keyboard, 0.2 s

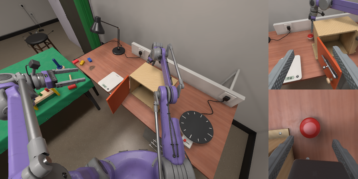R 146 686 735, -11 98 14, 79 0 61, 80. L -282 384 356, 71 39 59, 64 -2 -76, 80. Camera 819, 0 82 57, 100 0 0

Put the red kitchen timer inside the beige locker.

R> a2 f1
